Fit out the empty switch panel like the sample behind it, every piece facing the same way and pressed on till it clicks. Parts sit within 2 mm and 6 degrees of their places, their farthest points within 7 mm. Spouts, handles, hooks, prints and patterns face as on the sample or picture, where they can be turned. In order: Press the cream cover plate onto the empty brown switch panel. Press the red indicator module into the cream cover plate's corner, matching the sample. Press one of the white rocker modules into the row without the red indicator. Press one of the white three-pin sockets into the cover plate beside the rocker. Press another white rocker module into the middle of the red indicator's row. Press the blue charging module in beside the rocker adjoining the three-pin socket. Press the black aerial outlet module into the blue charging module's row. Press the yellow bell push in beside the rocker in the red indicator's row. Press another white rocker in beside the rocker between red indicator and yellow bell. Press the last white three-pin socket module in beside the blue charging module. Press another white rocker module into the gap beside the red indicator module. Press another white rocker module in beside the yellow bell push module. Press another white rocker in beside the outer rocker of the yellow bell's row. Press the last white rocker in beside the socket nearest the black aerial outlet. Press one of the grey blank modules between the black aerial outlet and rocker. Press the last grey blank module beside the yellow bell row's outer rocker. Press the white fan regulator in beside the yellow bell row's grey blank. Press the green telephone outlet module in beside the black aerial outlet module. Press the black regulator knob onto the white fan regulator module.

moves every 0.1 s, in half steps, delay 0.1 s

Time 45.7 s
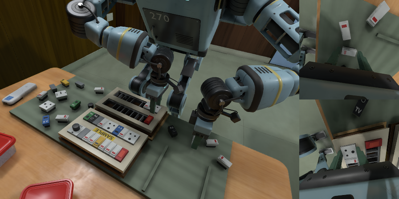C539 R511615379500600501453501412042e442540405 L549619343500600499462499407052e622543354

hold
hold
hold
hold
hold
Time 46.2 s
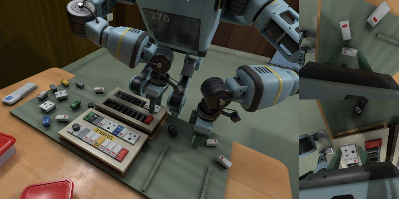C539 R511615379500600501453501412052e442540405 L549619343500600499463499407050e622543354

hold
hold
R500496500
R498488500500502500500 L500500500500502500500
R486476497500506500500 L500496500500508500500
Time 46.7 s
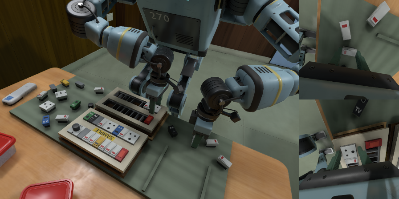C539 R511615379500600501453501412052e442540405 L549619343500600499463499407042e622543354

R471466494500512500500e471476502 L498490502500518500500
R443468489500524500500e451474511 L491472504502542500500
R420478482500538500500e436482524 L485456505502566500500
R396488478500556500500e425490538 L473448511500584500500
